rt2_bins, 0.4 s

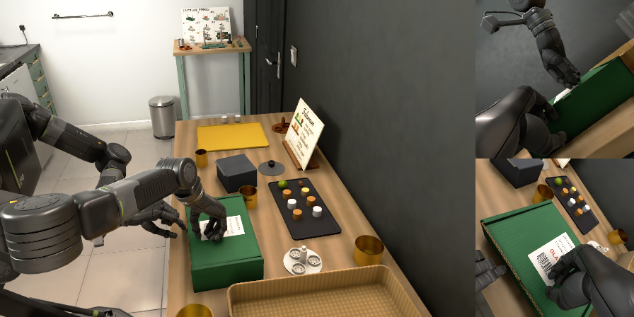R 502 -214 95, -22 -7 -97, 93 30 -23, 10, tips 15 34 124, 21 59 125, 4 59 125, -13 60 122, -27 62 110. L 439 -136 52, 71 -17 -68, -66 16 -73, 13, tips 15 -27 125, 15 -66 126, 7 -43 74, -10 -40 66, -22 -39 59. Base. Camera 428 -911 731, 21 83 -51, 97 -26 -3

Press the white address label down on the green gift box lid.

0 128 128 128 128 128 128 224 128 128 128 128 129 128 128 128 128 128 128 128 128 128 128 126 127 128 128 128 128 221 128 128 128 128 128 128 128 128 128 128 128 128 128 128 128 128 128 128
